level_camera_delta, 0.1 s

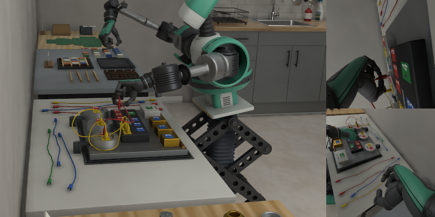R -213 416 2361, 43 90 -5, -59 24 -78, 11, tips 17 28 107, 17 66 108, 6 43 74, -10 40 66, -21 39 60. L -163 573 1924, -41 57 -71, 89 7 -46, 1, tips 17 -34 106, 19 -56 108, 7 -45 65, -10 -42 57, -21 -42 52. Base. Camera 680, 1 29 96, 100 -4 0

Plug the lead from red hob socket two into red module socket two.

R500500500500500500499t500499500i500500500m500500500r500500500l501500499 L500514501497499504499t500496498i501505497m500500499r500500500l500500499 B500500500
